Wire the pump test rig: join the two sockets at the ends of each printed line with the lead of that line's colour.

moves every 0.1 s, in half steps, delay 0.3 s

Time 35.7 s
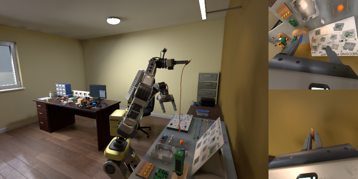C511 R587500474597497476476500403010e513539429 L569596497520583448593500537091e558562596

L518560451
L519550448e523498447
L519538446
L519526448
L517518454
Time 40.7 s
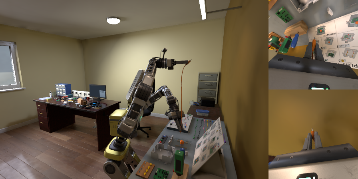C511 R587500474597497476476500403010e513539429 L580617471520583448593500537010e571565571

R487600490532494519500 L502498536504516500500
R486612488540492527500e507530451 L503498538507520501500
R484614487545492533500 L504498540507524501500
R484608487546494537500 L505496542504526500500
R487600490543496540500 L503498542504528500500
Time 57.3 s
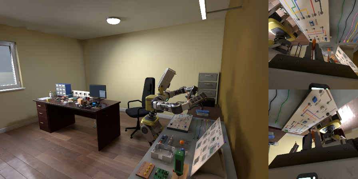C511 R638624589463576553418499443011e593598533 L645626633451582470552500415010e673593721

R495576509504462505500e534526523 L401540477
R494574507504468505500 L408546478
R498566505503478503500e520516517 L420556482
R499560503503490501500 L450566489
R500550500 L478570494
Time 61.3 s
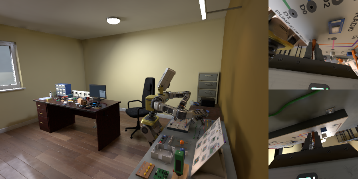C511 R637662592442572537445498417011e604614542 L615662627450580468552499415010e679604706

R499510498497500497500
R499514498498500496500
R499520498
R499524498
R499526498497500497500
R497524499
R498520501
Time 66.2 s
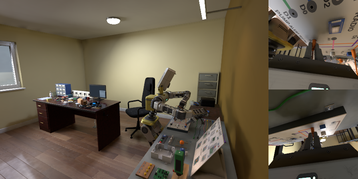C511 R637659592443572539445501417006e603614541 L615662627450581468552499415010e679604705

R493532499
R494532501
R494532502
R496532502
R498532501
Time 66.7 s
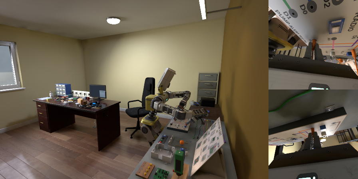C511 R637659592443572540444502417006e603614541 L615662627450581468552499415010e679604705

hold
R497530499
R496526500
R496522500
R496516500
R494512501
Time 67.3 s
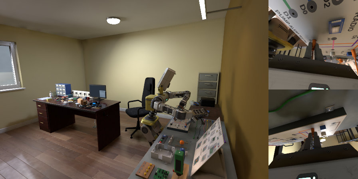C511 R637659592443572539445501417006e603614541 L615662627450581468552499415010e679604705

R494506501
R494504501
R494502501e502492499
R494500502
hold
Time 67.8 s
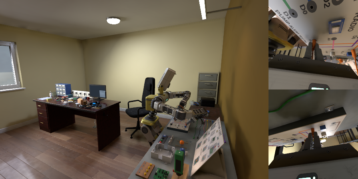C511 R637659592444574538444501417006e602614541 L615662627450581468552499415010e679604706

hold
R500500500500500500500
hold
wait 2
R498500501500500500516 L500500500500500500512
hold
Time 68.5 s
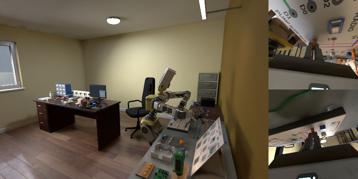C511 R637659592445574538444500417006e602613540 L615662627450581468552499415010e679604705

R500500500
R505494496501500502500 L505494502
R509484492 L512482508
R519468488e511472506 L519466514
R529450481e518458512 L524450516
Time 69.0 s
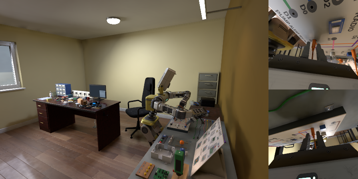C511 R637658591444574538444500417022e602613540 L616661627450581468552499415022e679604706

R531430480492508492500 L527430517506498498500
R527416482482522477500e480434483 L528410514512496493500e494474511
R520414481475534467500e459428470 L543412504519494488500e491438495
R517416480474540465500e447432468 L569424493524492485500e491422478
R519426472476542464500e447442473 L592448481529490481500e494438461
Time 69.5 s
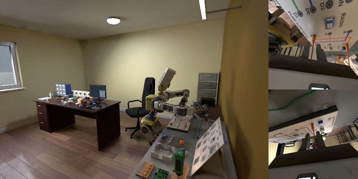C511 R644643587453580537438500421022e603601540 L622645631453583471554501416022e677597713

R523436462477544466500e446452475 L606478474530488479500e500462448
R526456448479548470500e449466478 L616498470533488475500e501470436
R531478435478550474500e455478482 L622506474534486473500e497472432
R534502427475552482500e469486489 L624508484533484471500e495474437
R536516426473552488500 L627508496532484469500e493478447
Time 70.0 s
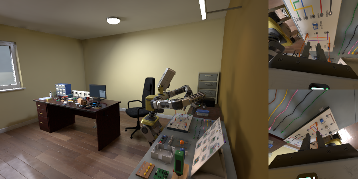C511 R649625579491596528415508448022e588586533 L644633627468594488562511422022e676582703

R534530427470552495500 L628508509532484467500e493486449
R531538430469552504500 L628508519533484464500e492488456
R527548441468550511500 L627512527531484465500e493494457
R524556449463546516500 L625518527527486467500e495502458
R519564457462544518500 L614538523525488468500
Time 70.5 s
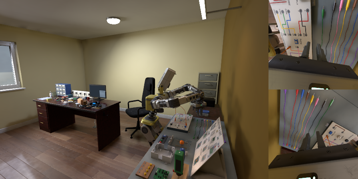C511 R658628560511599502401511492022e587583533 L677634626494599515576514436022e674577688

R516570465460542519500 L599562519523490468500
R512574473461538516500 L576580511519492472500
R510572478465532515500 L553584506515494479500
R508562483472522512500 L532574504509496485500
R505552487483514507500 L520560500505498491500e500530478
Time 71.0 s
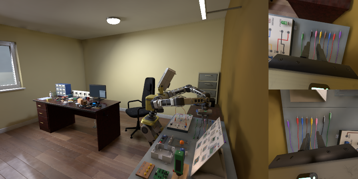C511 R663645547489594467405500532022e603587543 L706644632518590539586505449022e674583677

R503534492492506501500 L513538499502500495500
R501516497
R500502500500500500500
hold
R500500500500500500504 L500500500500500500503
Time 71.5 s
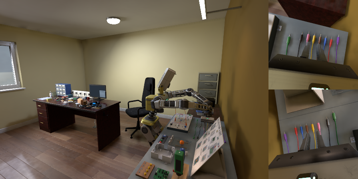C511 R665658544476585454411501547022e611594550 L713659632525586545587500452022e674590671

R498508494494500502500e502496506 L502508506504500498500
R492518486490500507500 L507520512510500493500
R491528480484500509500 L512530517518498490500
R490536476481500510500 L512534519521498489500
R487534475479502511500 L513534521521500489500
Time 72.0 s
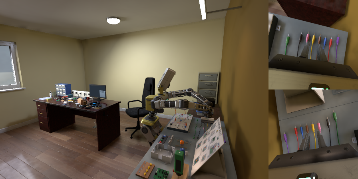C511 R665660543475584451412501547026e612594551 L714660633526584547587500452025e674591670

R489530479481502510500 L510532519519500490500
R491526484484500509500 L509524516514500492500
R493520488487500505500 L507518512510500493500
R495510493493500503500 L503512507507500495500
hold
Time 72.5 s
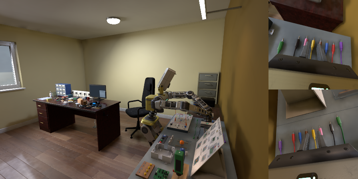C511 R662668537467571438412500548026e616602555 L717668638533571562588500452025e672599664

R500500500
hold
hold
hold
R500500500500500500474 L500500500500500500475
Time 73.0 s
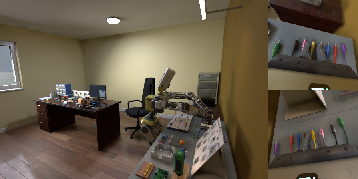C511 R661670536465568435412500547026e616603556 L717670640535568564588500452025e672600663

hold
hold
hold
hold
hold
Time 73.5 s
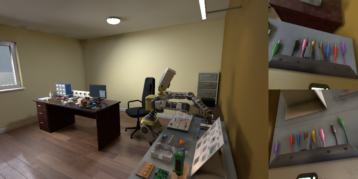C511 R661670535465568435412500547011e616603556 L718670640535568564588500452011e672600663

hold
R501492502 L499494498
R504478505 L498482494
R507458510504498500500 L496466491498502501500
R509442516511494500500 L493452488497502503500
R510422519521486498500e481442482 L491436484492504506500
R513406525531476496500e466430471 L489422479486510508500
R512398538537468495500e459430470 L484410478481514512500
R507402551540462496500e455438471 L479406481476516515500
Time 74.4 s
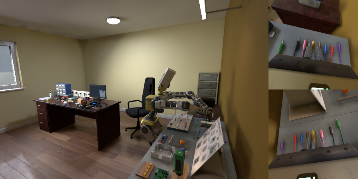C511 R663660538468571438410498544011e614594554 L716662637535570563587500451011e672594665

R499422570542458495500e458456472 L465412493474518515500
R489448587540454496500e460472473 L444426511473522518500
R481474597538452497500e471486478 L426452529472522521500
R475494604535452500500 L415480545472522525500
R473506605535450505500 L410498554473524529500
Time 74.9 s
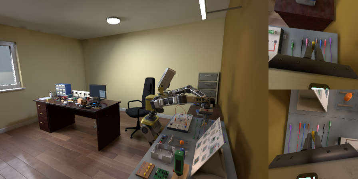C511 R664636552489591460401492509011e603580546 L709638633533585541579499439011e673576682

R474508607533450510500 L410504558473524533500
R473506605530450515500 L408508559473524538500
R473508605528450519500e529514522 L410508558474524541500e480538611
R474508602525450524500e538514534 L411510557478522544500e473540601
R474506602525452528500e547520543 L413508557480522545500e470546589
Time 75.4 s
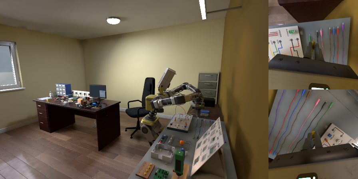C511 R657634581498599488408493461011e602582544 L686634646516598510563498423011e671578716

R476506602526456530500e552526552 L415508556481522547500e467550581
R477506599525458533500 L417508555479520548500e462552575
R475506600526460537500 L415510556479520548500e456550571
R475508604527460538500 L411512557482520549500
R475520604528464536500 L417526555483518546500
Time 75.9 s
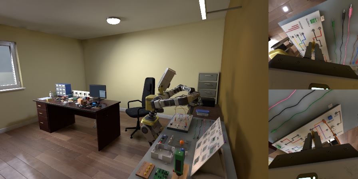C511 R650636609474596507438488423011e615588556 L662636661476597490545502411011e662590740

R476534602528468536500 L427546548483514542500
R480554580523474529500 L447560533487510530500
R487572547517484519500e515556550 L473568518494506516500
R494572518508494509500 L490562507499502507500
R500560504503498503500 L499550503
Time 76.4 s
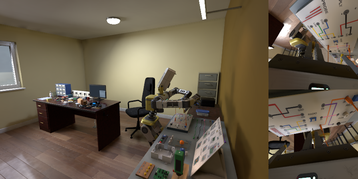C511 R643644638437576514474496404011e626604579 L640645676436575481529500404011e650602754

R501538502 L501532502
R500516500
hold
hold
L500500500
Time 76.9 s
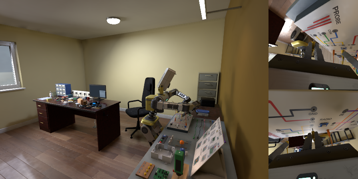C511 R642657641433573515477499403011e627612583 L638656677434572481528501404011e650604754

hold
hold
hold
hold
R502502499502500499500 L502504499
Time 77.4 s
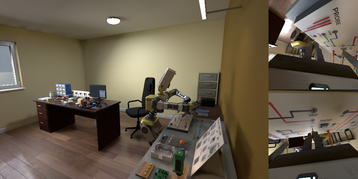C511 R642657641433573515477499403011e627611582 L638656677434573481529500404011e650604754

R504504498504500498500 L504510498497500499500
R504506498504500498500 L504512498
R502508499 L502510499
R500510500 L500510500
R500512500 L500510500
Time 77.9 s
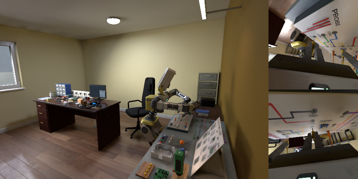C511 R642658640434573517477501403011e626612582 L639658677434573480528499404011e650604754

R500512500 L501512502
R500512500 L500514500
R500514500 L500514500
R502514499 L500514500
R502514499499500498500 L500518500
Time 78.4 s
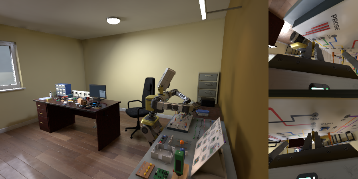C511 R643660640434573517477502403011e626614582 L639660677434572480529499404011e651605754

R502518499 L500520500501500497500
R502518499 L502522499
R502516499 L502520499
L502518499
L502514499
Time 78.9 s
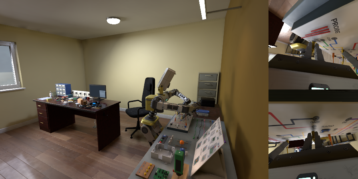C511 R643662640434573517477502403011e626615583 L639662677433572480528499404011e651605753

R502510499 L502510499
R502506499 L502504499
R502502499 L502502499
R500498500 L502498499
hold
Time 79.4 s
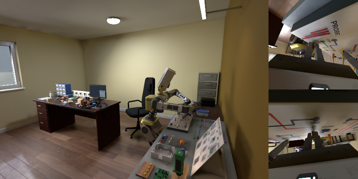C511 R643662640434573517477502403011e626615583 L639663677434572480528500404011e651605753

hold
hold
hold
hold
hold
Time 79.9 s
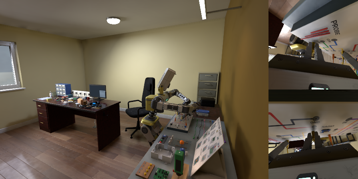C511 R642662640435574517477502403011e626615582 L639663677434573480528500404011e651605753

R502498499500500500511 L500498500500500500511
hold
hold
hold
R502496499 L503498501
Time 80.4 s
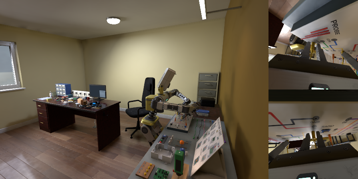C511 R643662640435574517477502403022e626614582 L639662677434573480528500404022e651605753

R512486497e503486507 L508492503
R524470494e507478517 L515482505
R533452490e507472521 L522474506
R537432489495506493500e508454514 L529462507
R534412488485518480500e496428486 L530448509503498497500e497490499
R528408475476530469500 L529436507511496491500e502484499
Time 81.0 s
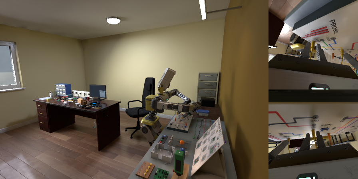C511 R646657639435574517477501403022e627610585 L641660678434573480528500404022e651604754

R520426446473536462500 L526426504520492485500e509478490
R514454420475540461500 L529426492528488479500e524470479
R507476410477544462500 L540438472533486475500
R505492404478546464500 L548458455534484473500
R503500405479546466500 L552478448531482471500
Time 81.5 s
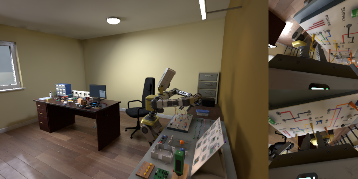C511 R654636630459590514454493411022e622590571 L649643679442580485533507406022e653599752

R501502404479548470500 L550492444531482470500
R496502404480552474500e438472437 L547500443531482470500e545450416
R491502402480554478500e438472446 L546502444528480469500e535450413
R484500400477556486500e443474457 L546502445526480465500
R477500399475558491500 L547504447525480466500
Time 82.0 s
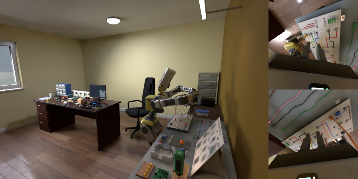C511 R655634604495600505419499441022e606582548 L662635666466594505552523417022e667586732

R469500402472556497500 L548508445524480464500
R466504404470554502500 L546518445524480464500
R464508405468554507500 L543532449521482463500
R465520406465552510500e490492498 L541546454519482464500
R469544413461548510500e506502504 L533560460517484464500e502504412
